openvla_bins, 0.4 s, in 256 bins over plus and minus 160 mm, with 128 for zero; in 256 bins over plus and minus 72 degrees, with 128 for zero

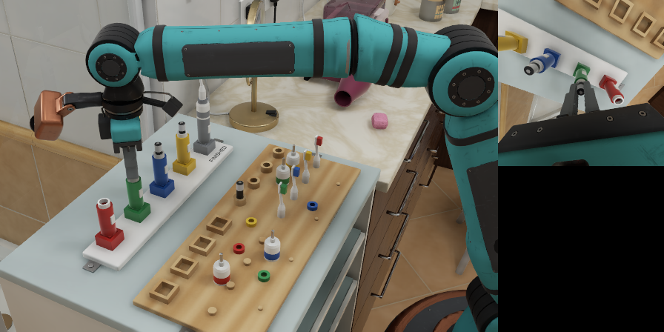R -213 5 1068, -1 81 58, 20 57 -80, 12. Camera 735, 1 -82 -58

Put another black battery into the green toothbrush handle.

128 128 128 128 128 128 63
